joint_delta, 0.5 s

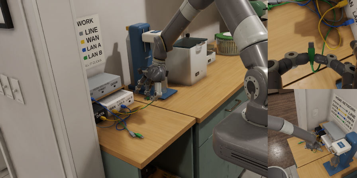R joints 33 40 20 98 -4 45 -13, 654 -102 95, 18 26 -95, 92 -38 7, 9, tips 0 -19 157, 30 95 176, 0 14 160, -30 94 176. Torso joints 846. Base. Camera -203 773 662, 68 -62 -38, -70 -71 -10

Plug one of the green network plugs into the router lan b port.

R434505424491558422703491t500512493i500500500m500482490r500500500 B500500500
